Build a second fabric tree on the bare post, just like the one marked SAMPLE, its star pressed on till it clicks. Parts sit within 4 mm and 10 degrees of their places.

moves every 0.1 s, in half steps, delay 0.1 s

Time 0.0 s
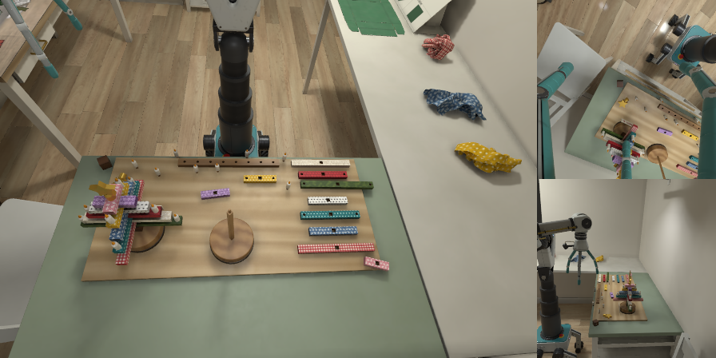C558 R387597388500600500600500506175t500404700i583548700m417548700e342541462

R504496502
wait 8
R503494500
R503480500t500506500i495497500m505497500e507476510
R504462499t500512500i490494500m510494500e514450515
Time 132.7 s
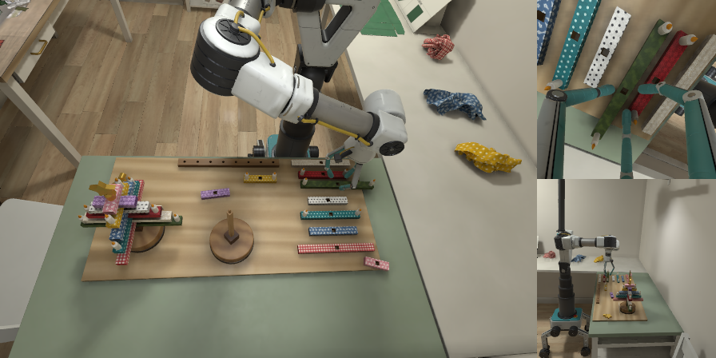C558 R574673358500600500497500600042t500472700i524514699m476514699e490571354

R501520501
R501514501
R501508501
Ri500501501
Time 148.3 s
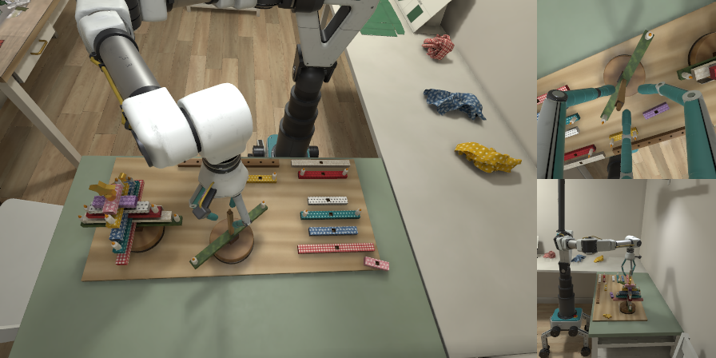C558 R491631311501600497434503575042t500473700i524513699m476514699e437561384

R565426497503516500500e541468468
R601468495503526500500e554476456
R633504492503534500500
R650536492501538501500
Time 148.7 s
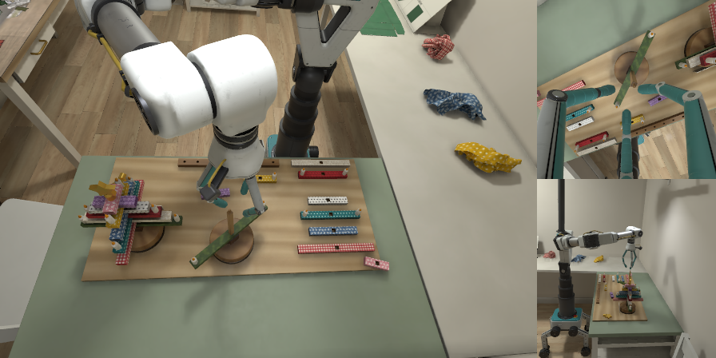C558 R502620310501600498442502581042t500473700i524513699m476514699e446556378

R658556491500540500500
R656570493500540500500
R650580492501540499500
R645588492501538499500
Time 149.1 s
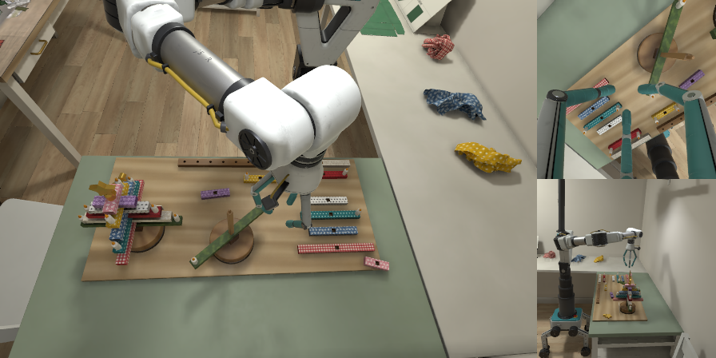C558 R527629308500600499461501592042t500473700i524513699m476514699e462558366

R640596493501536499500
R635604493499536499500e604542451
R628612494499534499500
R612616495499530499500
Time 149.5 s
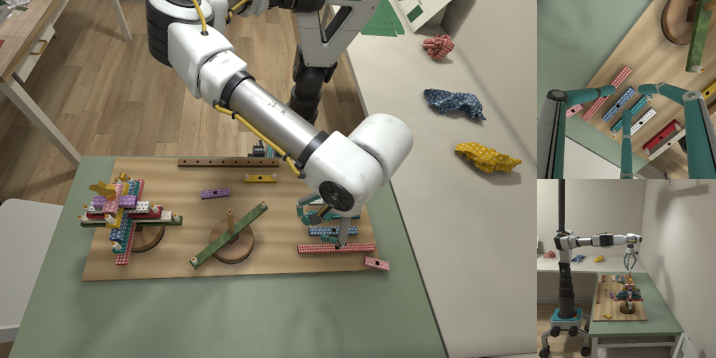C558 R549645307500600500481500598042t500473700i524513699m476514699e480565357

R592618497499524499500
R567608499500516500500
R541588500499510499500
R520560501
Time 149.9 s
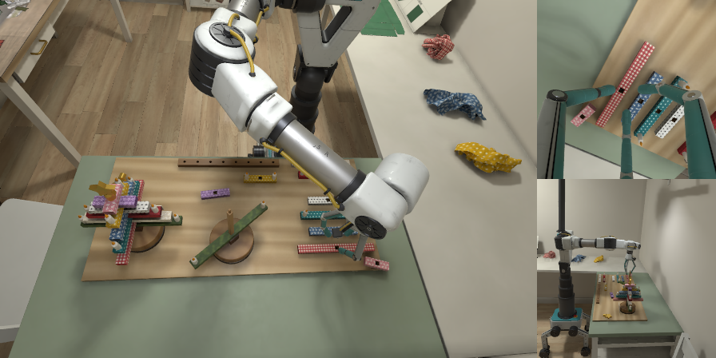C558 R564664306500600501494499600042t500473700i524513699m476514699e492574354

R507534502
R503512503
hold
hold
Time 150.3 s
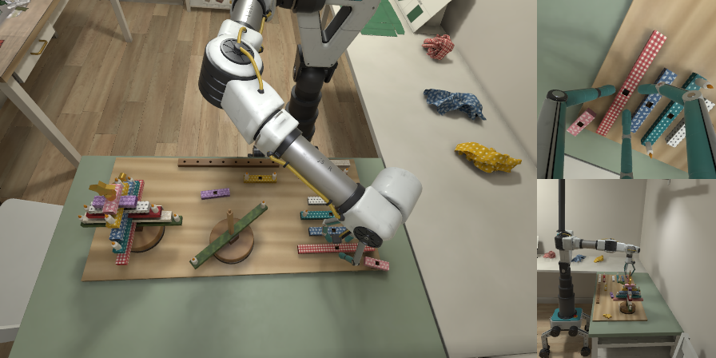C558 R565670306500600500496500600042t500473700i524513699m476514699e492577353

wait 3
R500498503
hold
hold
R501498501
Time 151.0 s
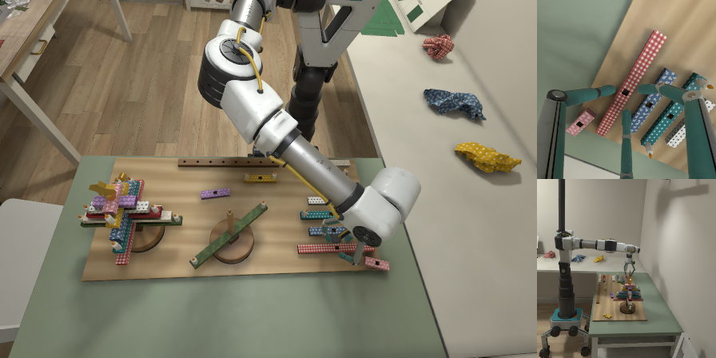C558 R565670306500600500496500600042t500473700i524513699m476514699e492577354

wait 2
R501514504
R503530506500498500500
R503538506
R501534504
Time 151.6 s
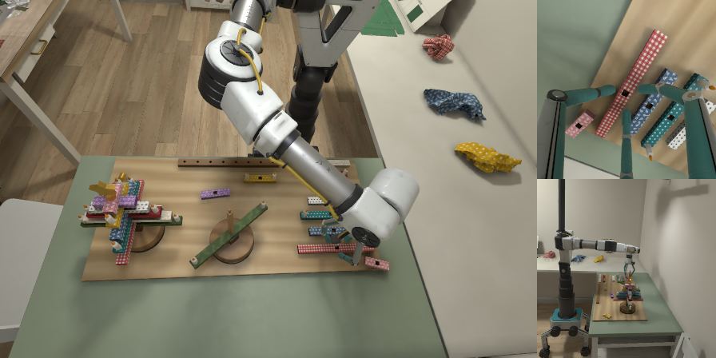C558 R565673306500600500495500600042t500473700i524513699m476514699e492579353

hold
R503510503i500500501
hold
hold
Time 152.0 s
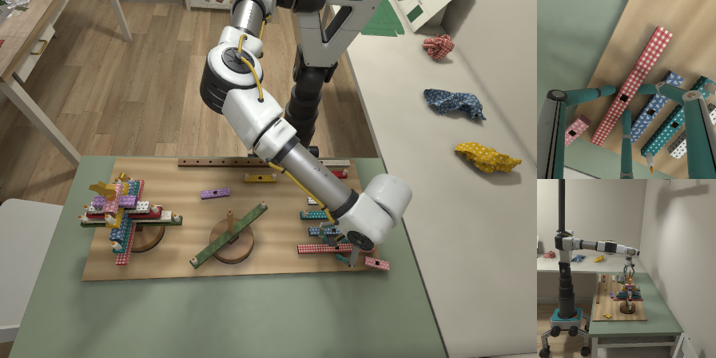C558 R565677306500600500495500600042t500473700i524514700m476514699e493581353

R501498501
hold
Rt500505500i495497500m503498501
hold
Rt500505500i495497499m504498500
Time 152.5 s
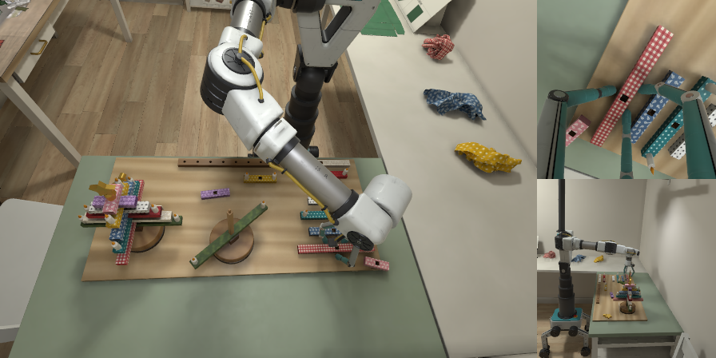C558 R565677306500600500495500600035t500477700i521512700m478513700e493581353

Rt500505500i495497500m505497500
Rt500501500i499500500m505497500
Rm505497500
Rm505496499
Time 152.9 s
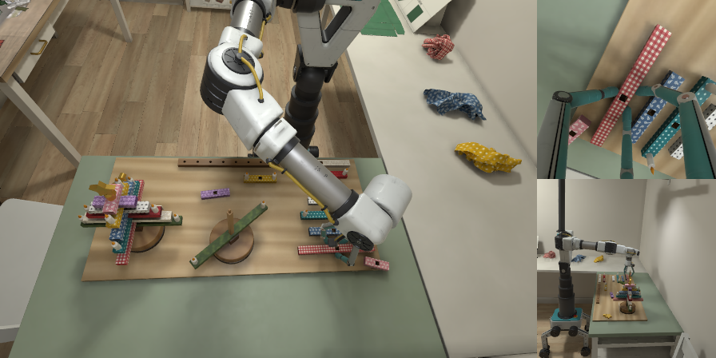C558 R565677306501600500495500600029t500478700i518511700m483511700e493581353

Rm505496500
Rm505496500
Rm505496500
Ri499499500m503497499
Rt500514495i484490494m517489492
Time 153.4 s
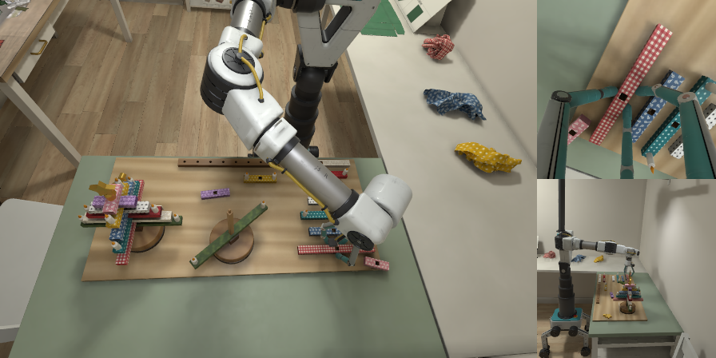C558 R565677307501600500495500600028t500478700i518511700m486510701e493581353

Rt500527490i469481486m532480483
Rt500536485i463477479m538474477
R503486503t500536484i475479485m525474483
R500466503t500535485i475478485m523473484
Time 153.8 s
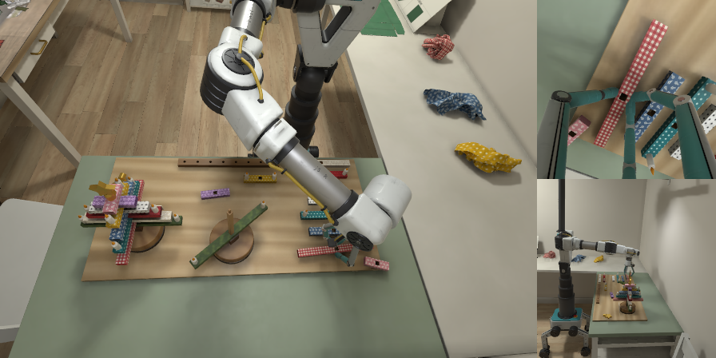C558 R565677306500600500495500600012t500481698i507508696m499508696e493581353

R493436504500504500500t500532487i470479482m528476481
R481406503500508500500
R460382504500514503500i470478482
R437368506500522503500m529475481
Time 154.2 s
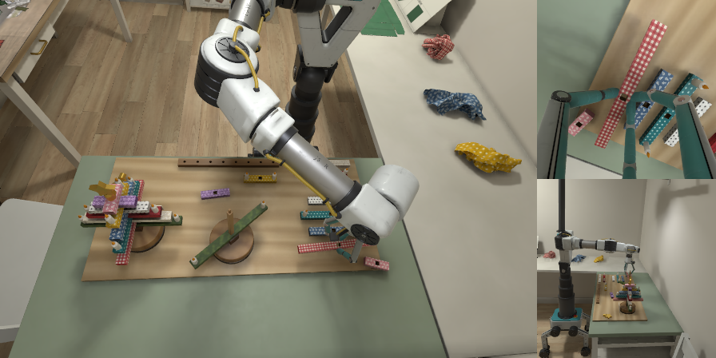C558 R562664306500600500498500600012t500481698i507508696m499509696e488574354

R416366509500530503500
R398372510500536500500
R384382509500540500500
R375392509500544500500e406444548
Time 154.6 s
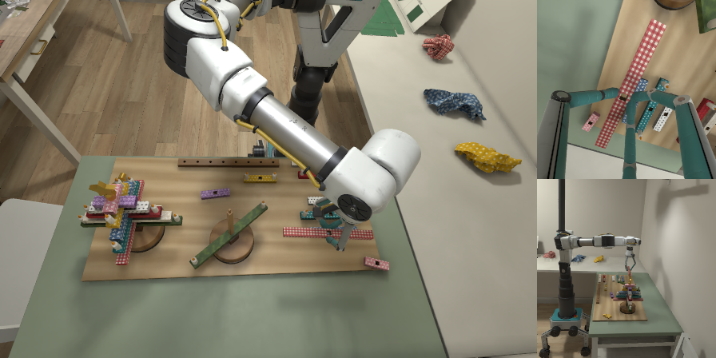C558 R547644307500600499517501599012t500481698i507508696m499509696e474563359

R368400510500546503500
R362408512500550503500
R356418512500552503500
R352428513500554500500
